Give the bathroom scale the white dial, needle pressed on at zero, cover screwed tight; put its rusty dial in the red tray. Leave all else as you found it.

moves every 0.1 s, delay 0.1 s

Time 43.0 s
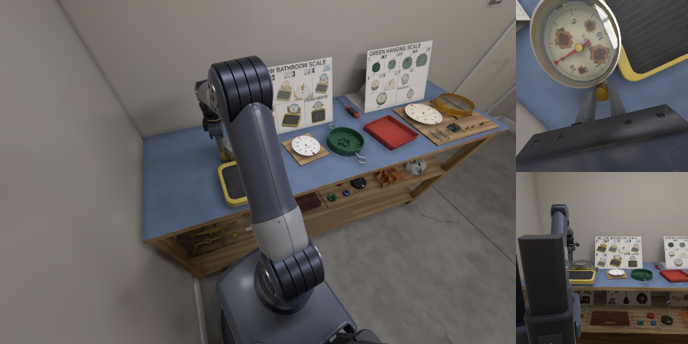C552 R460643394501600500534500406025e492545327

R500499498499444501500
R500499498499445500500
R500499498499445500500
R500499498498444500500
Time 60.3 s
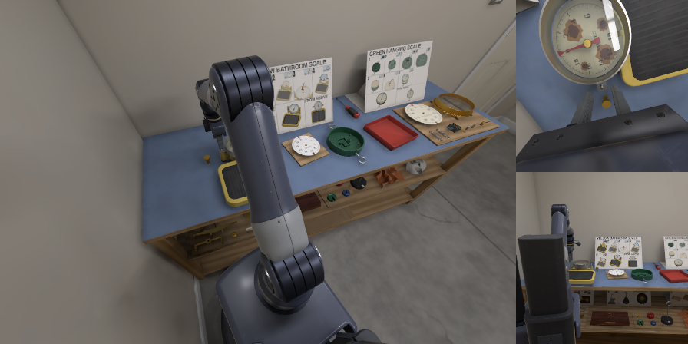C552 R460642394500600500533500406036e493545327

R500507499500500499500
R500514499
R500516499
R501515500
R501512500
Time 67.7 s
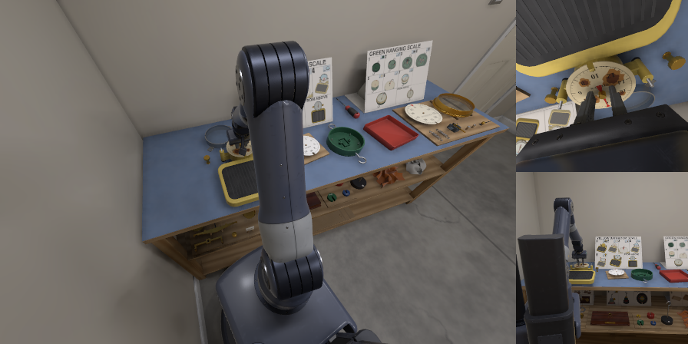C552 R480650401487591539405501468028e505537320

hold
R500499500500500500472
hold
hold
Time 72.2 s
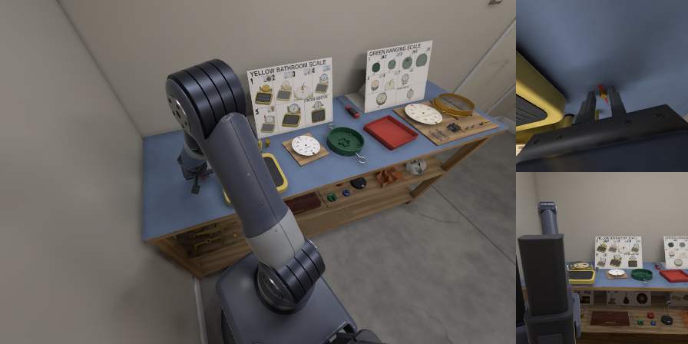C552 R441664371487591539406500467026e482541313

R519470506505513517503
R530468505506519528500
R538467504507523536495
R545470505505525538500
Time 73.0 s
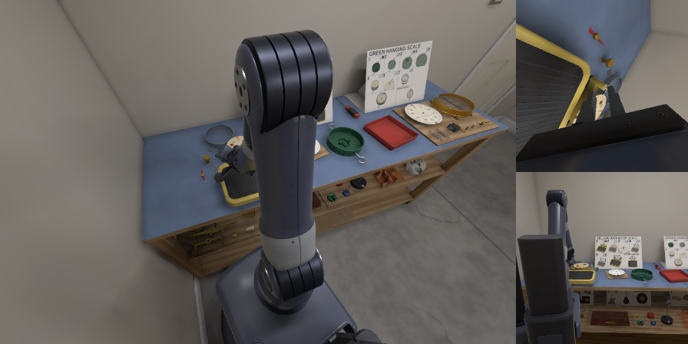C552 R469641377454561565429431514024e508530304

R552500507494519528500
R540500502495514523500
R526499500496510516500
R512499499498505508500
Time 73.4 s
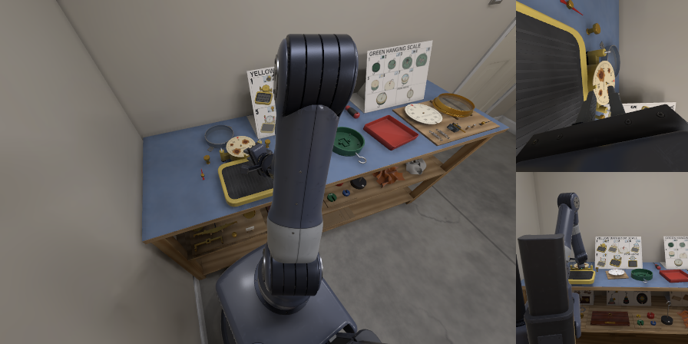C552 R492641381451547574470412536024e520533314

hold
hold
hold
hold
hold
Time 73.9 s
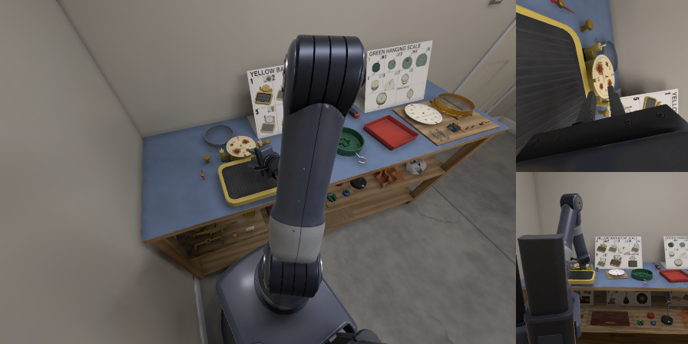C552 R494641381451545574475411538024e521533314

R500500501
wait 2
R500500500
hold
R500501501500500500492
R498507505
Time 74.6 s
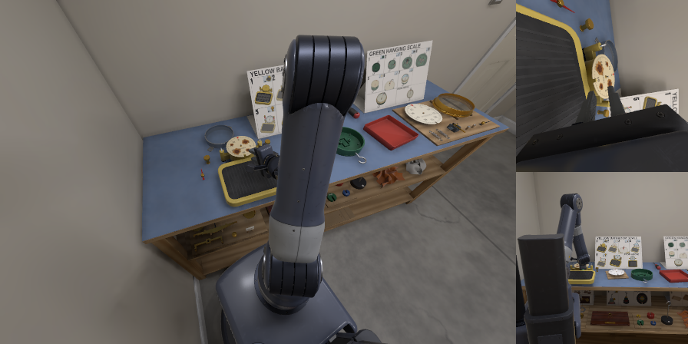C552 R493641381451545574475411538024e521533314

R496514511
R495517515
R494516515
R494512513
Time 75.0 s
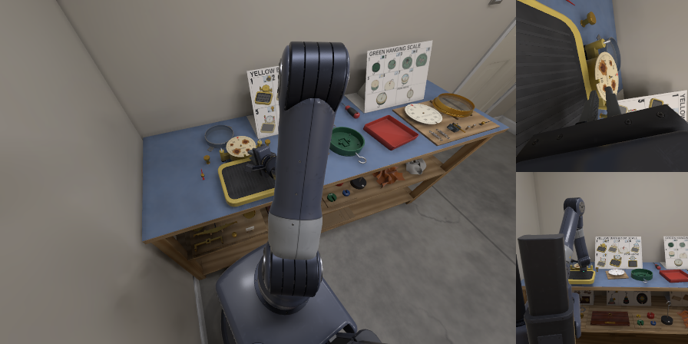C552 R491648387451545574475411538016e520539324

R494508510
R495504507
R497502505
R499501502
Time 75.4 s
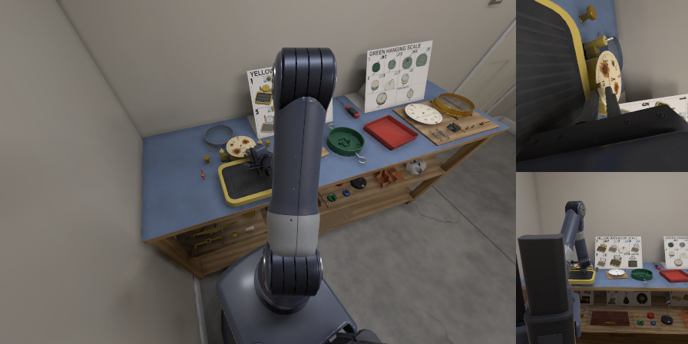C552 R489651391451545574475411538016e518542328

hold
hold
R500499499500500500484
hold
hold
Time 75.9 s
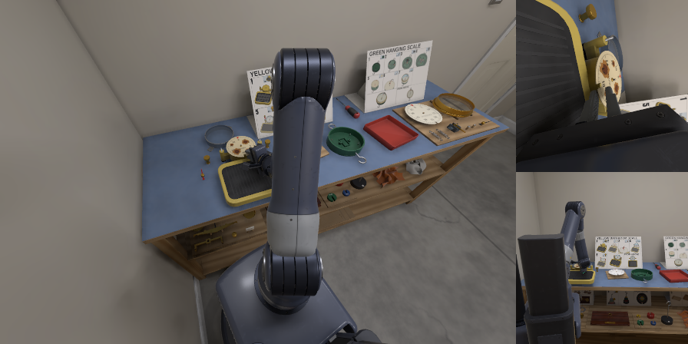C552 R489651391451545574475411538013e518542328

hold
hold
hold
R500498500502500501500
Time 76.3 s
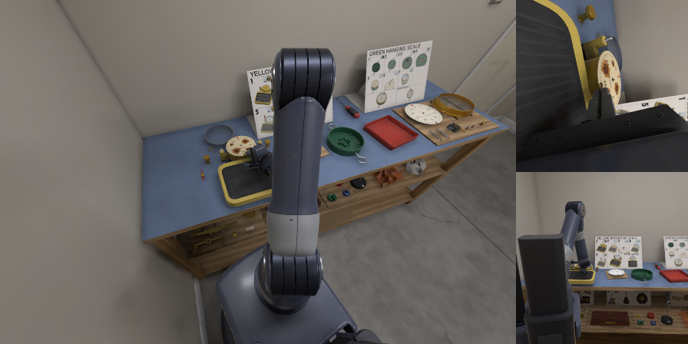C552 R489650391451545575475411537004e518542328

R500496500504500503500
R500495500505500504500
R500495499505500504500
R500494499506500504500
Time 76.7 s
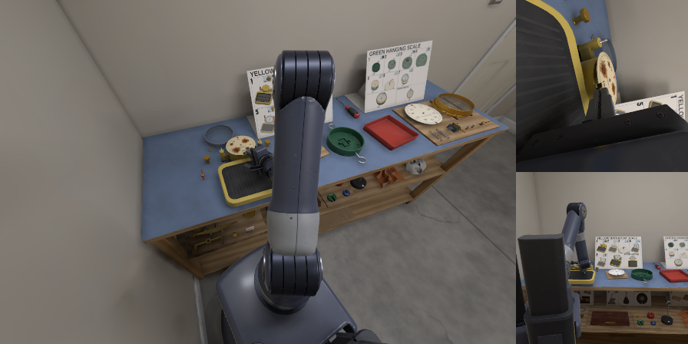C552 R489648391449536578480407530002e519544331

R500494500506500503500
R500494500506500503500
R500494500505500504500
R500494500505500504500
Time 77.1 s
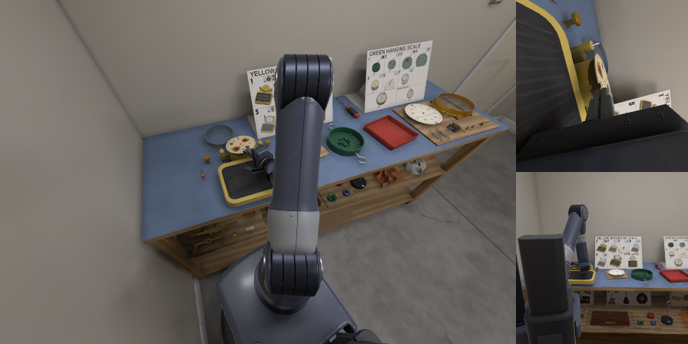C552 R489646391447527581485404522001e520546333

R500491500504500503500
R500488500
R500487500501500500500
R500491500
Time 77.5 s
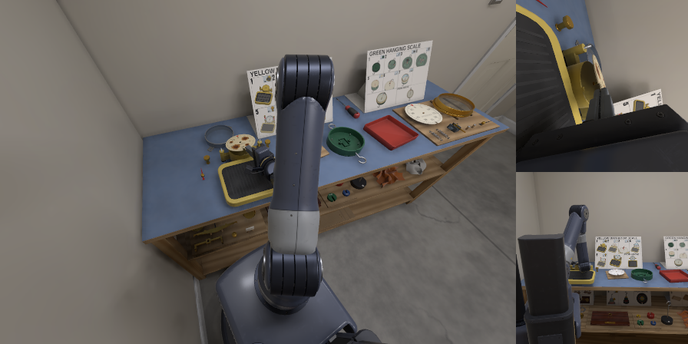C552 R489641391446521582488402518001e520545332

hold
hold
hold
R502490500
R506482500500502500500
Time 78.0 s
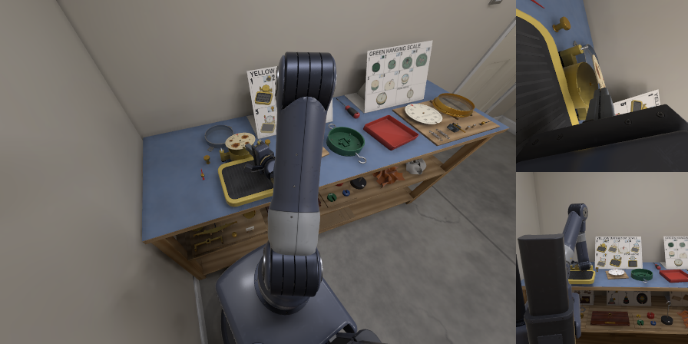C552 R489640391446521582488402518001e520545332

R519484502500505500500
R532492506500508500500
R546497509501512500500
R555500510501514500500
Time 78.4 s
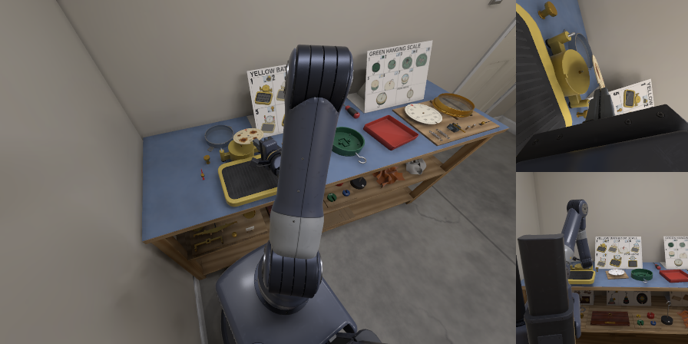C552 R502635394456521587490402519001e525540325

R559501510500515501500
R556501509500514500500
R543501507500511500500
R529501505500508500500
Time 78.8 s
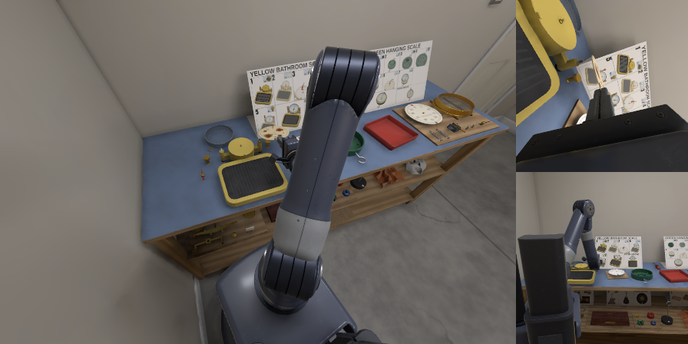C552 R525636398474521594494402520001e535541324

R514500502
hold
R500500499501501500500
hold
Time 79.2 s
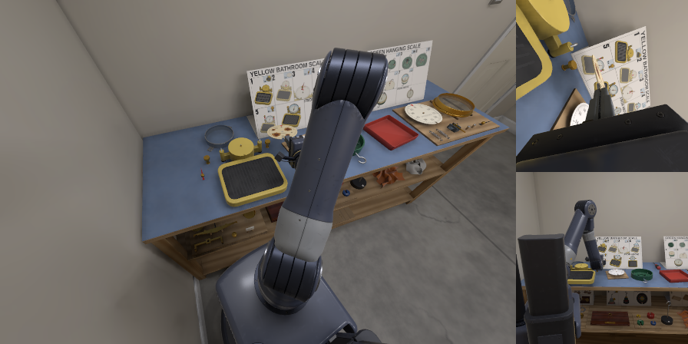C552 R529636398477521595495402521001e536541324

R499499500500500500500
R500499500
hold
hold
B499494500
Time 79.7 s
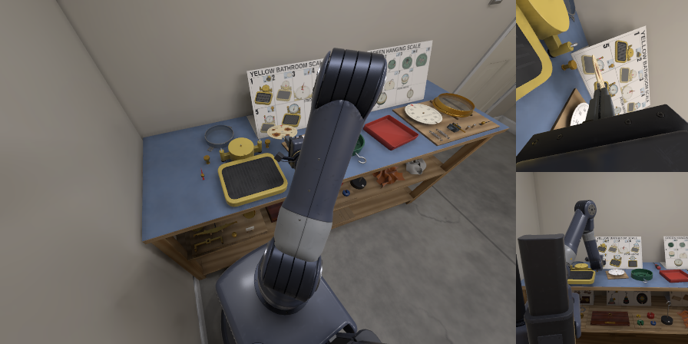C552 R529636398478521595495402520001e536541324

B497483500
B494471500
B492461500
B490452500
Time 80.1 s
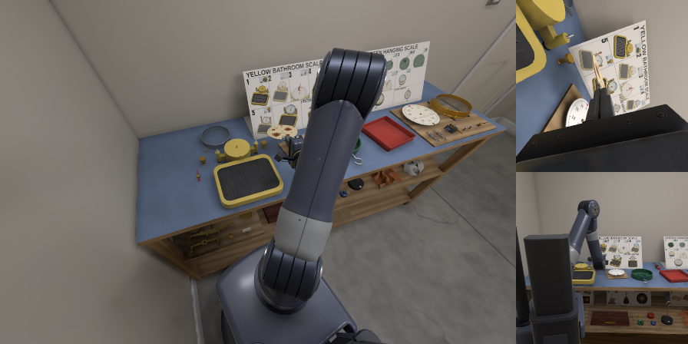C552 R529636398478521595495402520001e536541324

B489445500
B488440500
B487438500
B487437500
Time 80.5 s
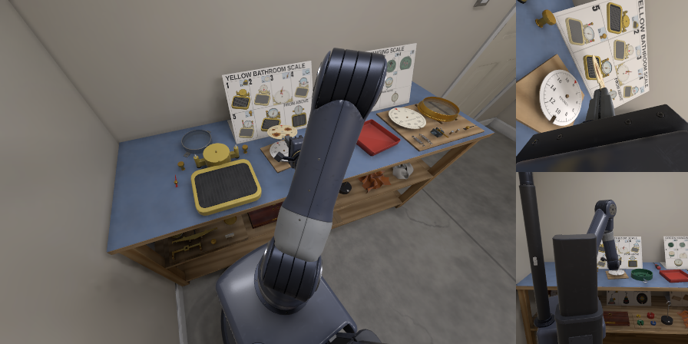C552 R529636398478521595495402521001e539541325

B488438500
B489443500
B490450500
B492459500
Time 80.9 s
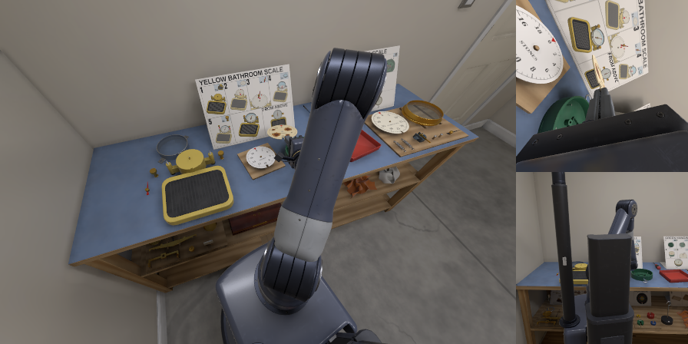C552 R529636398478521595495402521001e538541325

B494469500
B496481500
B498491500
hold
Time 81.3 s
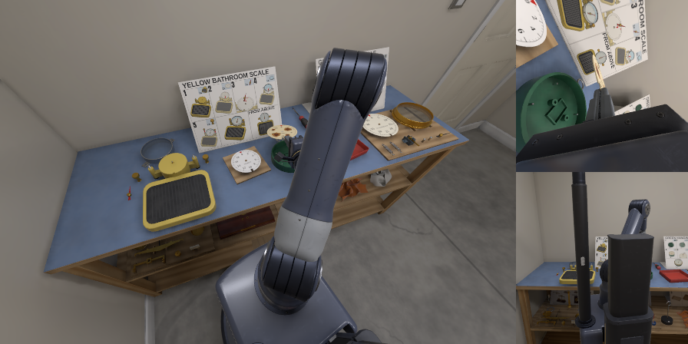C552 R528636398478521595495402521001e535541324

hold
hold
hold
R510500501499502500500
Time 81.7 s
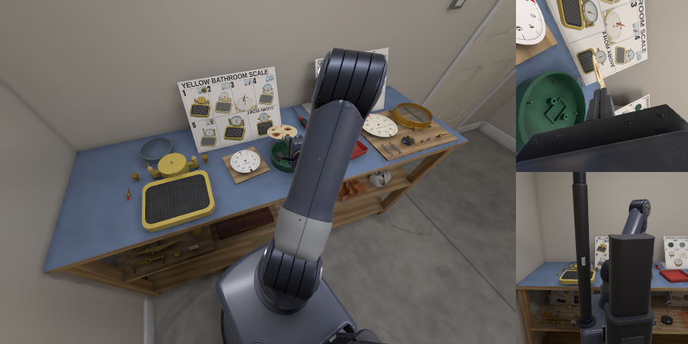C552 R529636398478521595495402520001e536541324

R522501502498504500500
R535502503497507499500
R545503505496509499500
R550503505496510500500
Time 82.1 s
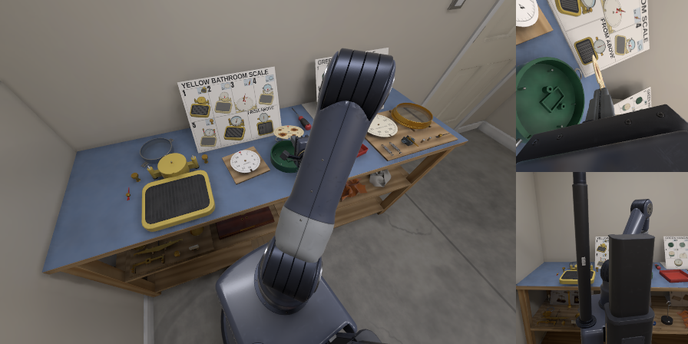C552 R538636399484524596496403524001e539541323

R550504505496510500500
R550504505495510499500
R551504505495510499500
R551503505496511500500
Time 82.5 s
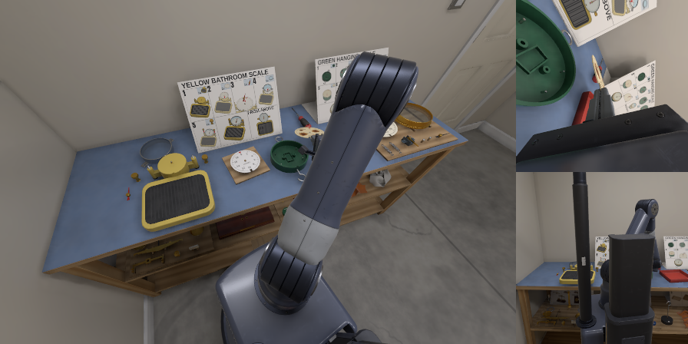C552 R562639402499532595500405532001e547542319

R550503504496511500500
R548503504495510500500
R546503504496509501500
R535502503497507501500
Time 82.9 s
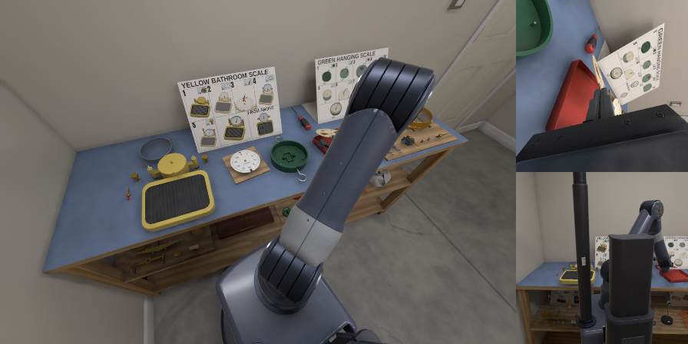C552 R584640405513538591505408538001e553544318

R522501501498505500500
R510500500
R502499500500501500500
hold
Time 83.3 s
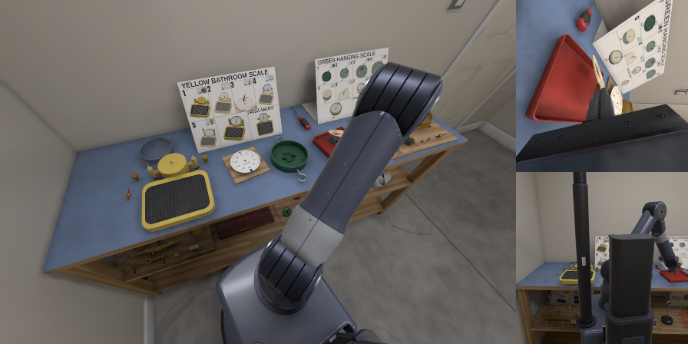C552 R592641405518540590508409540001e555545318

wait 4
R499499499
hold
hold
hold
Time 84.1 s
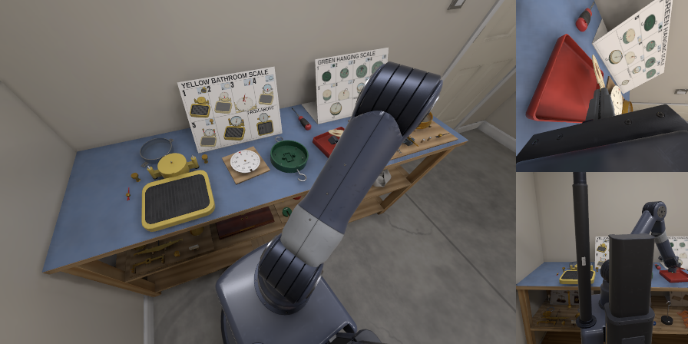C552 R592641405518541590509409540001e554545318

R501510504498500500500
R502521508496500501500
R502524506495500501500
R500522501494500501500
R499520496493500501500
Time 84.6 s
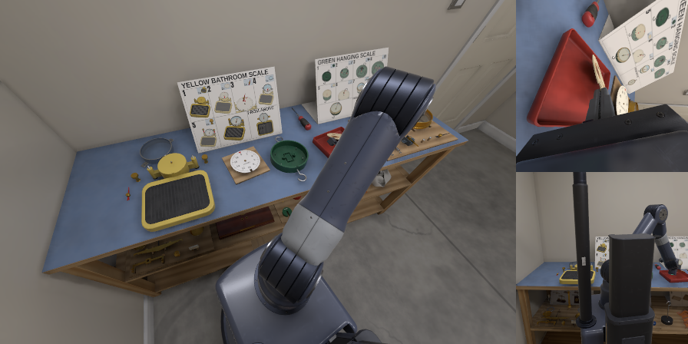C552 R593648407518545587510411544001e556549322

R498518493492500501500
R498518493491500502500
R498516495491500502500
R499514497492500502500
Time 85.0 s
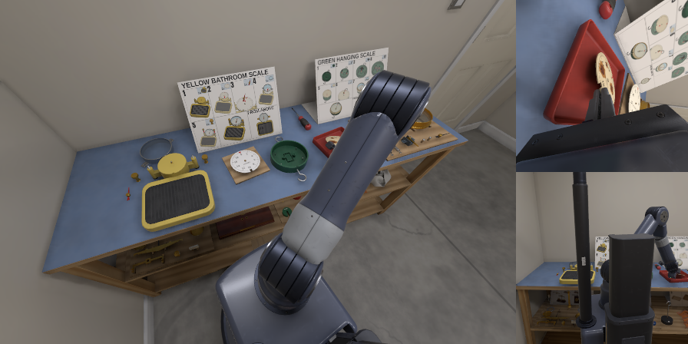C552 R593656406517555582511416554002e557551324

R499511498493500501500
R499507499
R499502499498500501500
hold
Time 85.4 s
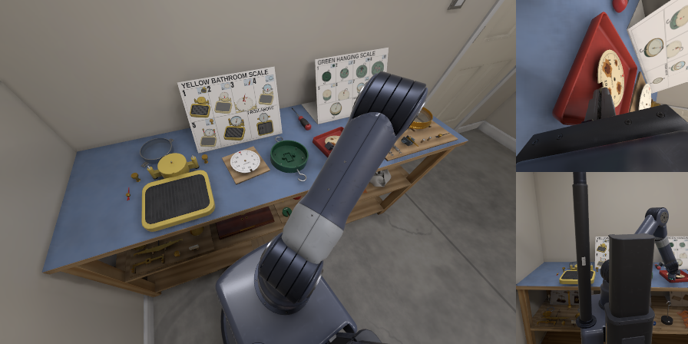C552 R592661405516562577513422561004e557552325

hold
R499499499499500500515
R499497498499500500506
R499494497
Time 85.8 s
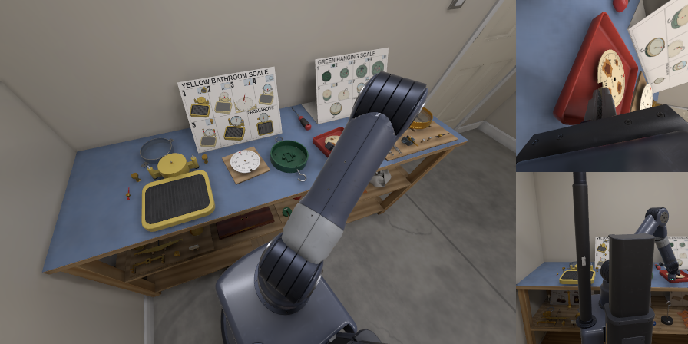C552 R592661405516563576513422561010e557552325

R499491495
R499486496
R499481497500500500504
R499474498500499500500
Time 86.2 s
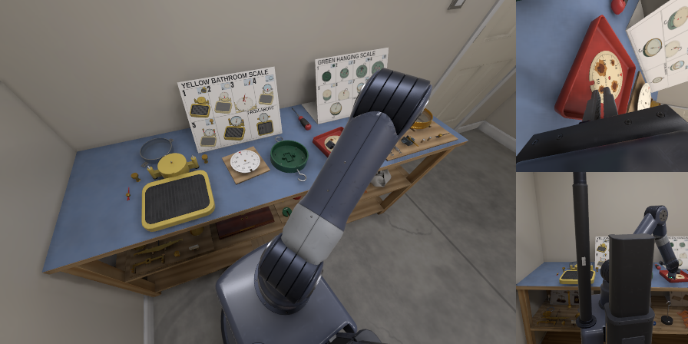C552 R592657403516563576513422562009e556549323

R498470499501497500500
R495476499503492499500
R491486499504486499500
R487491498506479500500
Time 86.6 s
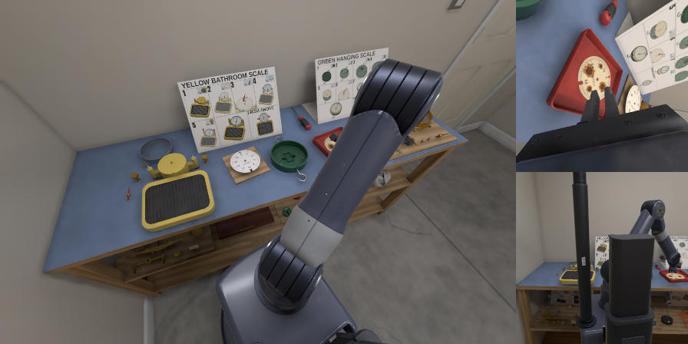C552 R590645403509561579507421560013e554543316

R485492497507476501500
R488494497505480501500
R491496498504486501500
R495498499502493501500
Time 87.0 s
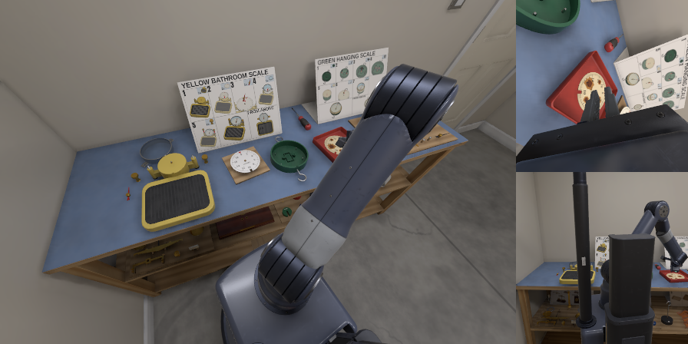C552 R586643402487555583491416554013e558544315

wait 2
R500499500
hold
B501506500
B503516500
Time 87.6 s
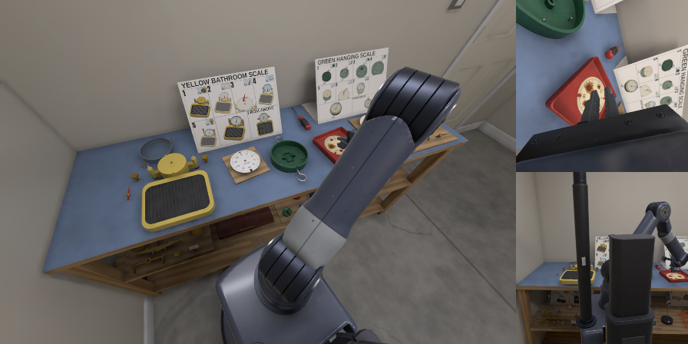C552 R584642401481553582488415552013e558545315

B506529499
B508539499
B509548499
B510555499
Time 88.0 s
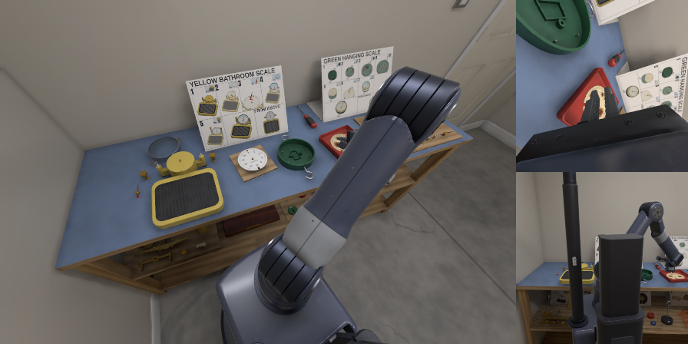C552 R584642401481553582488415552013e559545315

B512560498
B513562498
B512563499
B511561499
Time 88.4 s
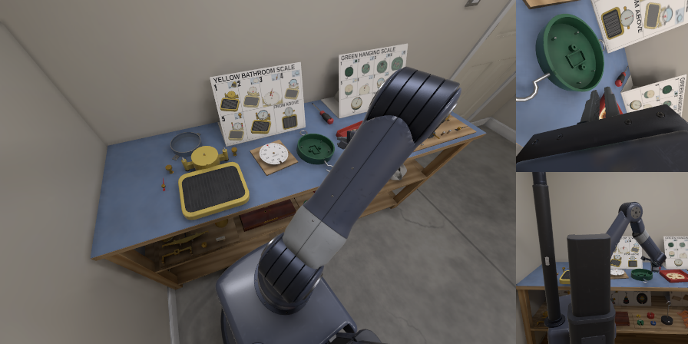C552 R585642402481553582488415552013e556545314

B511558499
B511553499
B509545499
B507535499
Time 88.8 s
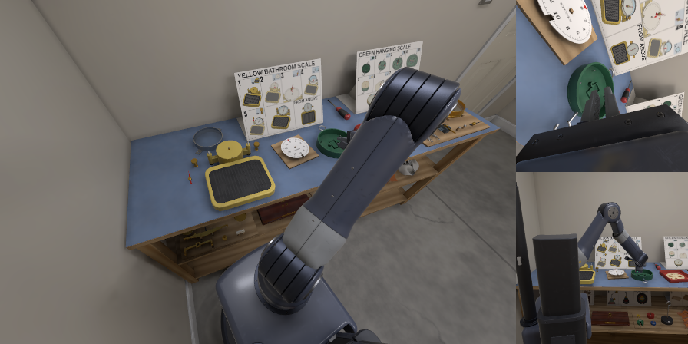C552 R585642402481553582488415552013e559545315

B505524499
B502512499
hold
hold
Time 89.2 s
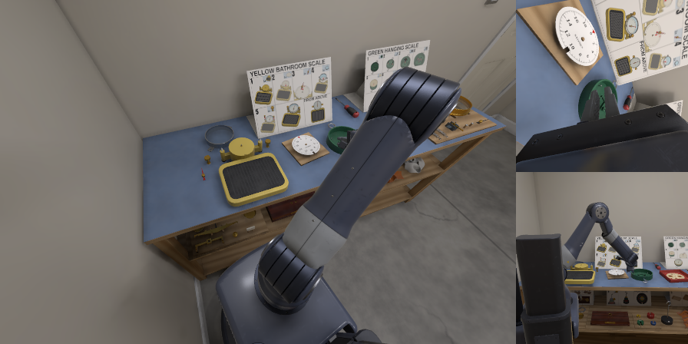C552 R585642402481553583488415552013e560545315

hold
hold
R494502498501495500500
R488506496503490501500
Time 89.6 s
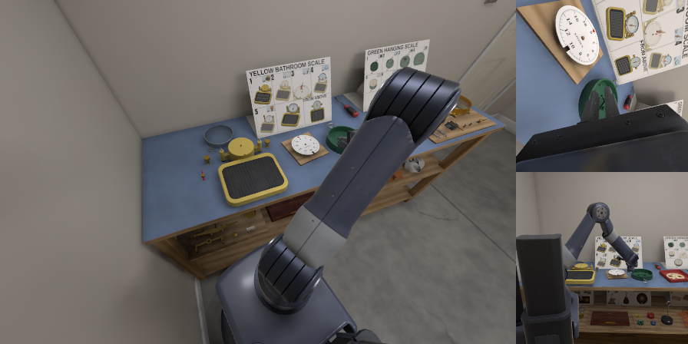C552 R585642402481553582488415552013e559545315

R481511493505484502500
R475514491506479503500
R474515490506477503500
R476513490505479503500
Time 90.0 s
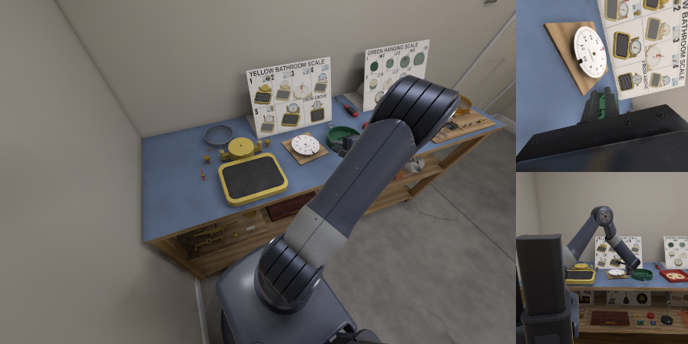C552 R577647399461547579479412543013e564551318

R481510491504483503500
R488507494503489502500
R494503497501495501500
hold
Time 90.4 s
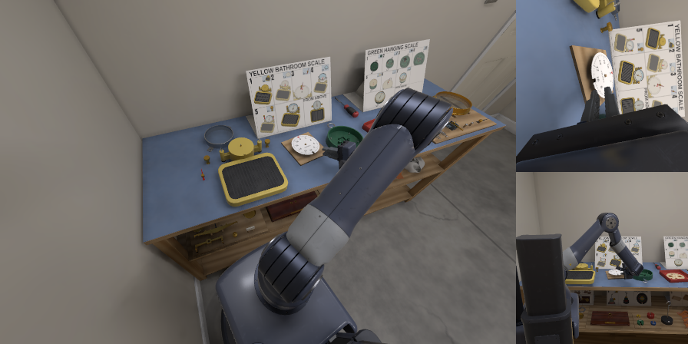C552 R569652395441541569473409531013e570558322

hold
hold
R497507506500499500500
R495514512
R493515514
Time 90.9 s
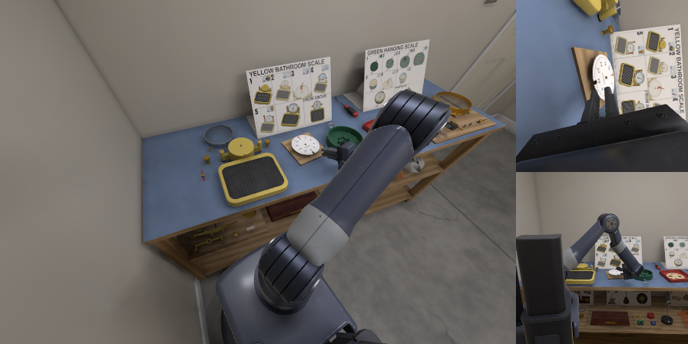C552 R568653396440541569473409531013e570559323

R493511512
R492508510
R493506508500500500500
R494503506
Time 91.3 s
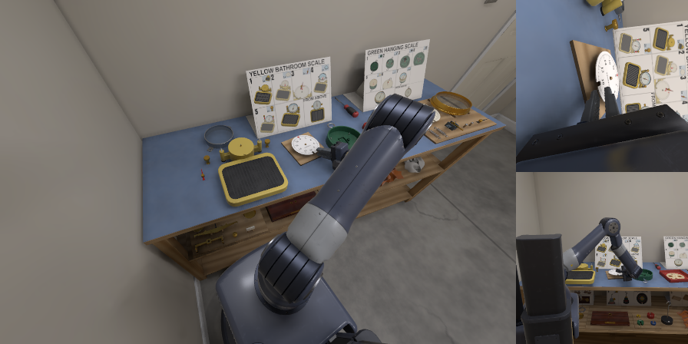C552 R565658402439541568473409531013e570564328

R496501503
R498501501
R499500500
hold
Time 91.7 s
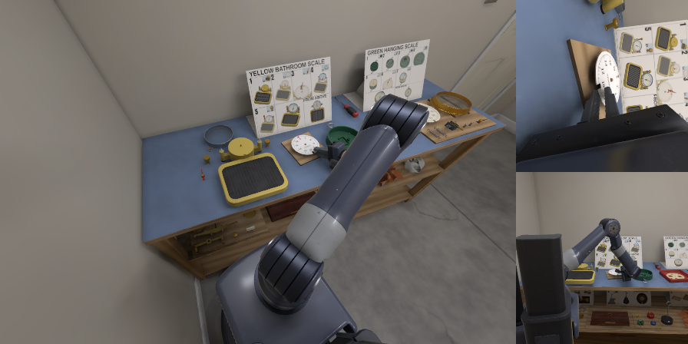C552 R564660404439541568473409531013e569565329

R499499499500500500488
hold
hold
R500500500
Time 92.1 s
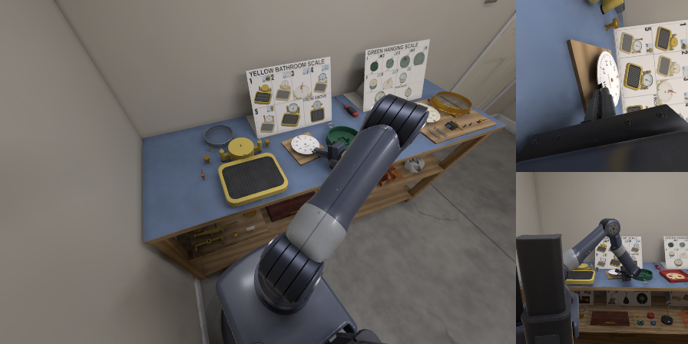C552 R563659404439541568473409531004e569565329

hold
hold
R500498500502500501500
R500496500504500503500
R500495500505500504500
